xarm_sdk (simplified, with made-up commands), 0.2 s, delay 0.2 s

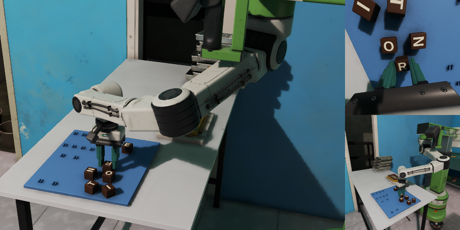R 743 127 40, 0 1 -100, 100 5 0, 34. Base. Camera 289 1256 811, 20 -87 -45, -97 -24 4
arm.set_servo_cartesian([742.6, 126.7, 40.1, 179.8, -0.4, 92.7])
arm.set_gripper_position(309)
base.move(0.0, 0.0, 0.0)

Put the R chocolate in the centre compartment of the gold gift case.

arm.set_servo_cartesian([742.1, 125.5, 46.8, 179.8, -0.4, 92.6])
arm.set_gripper_position(246)
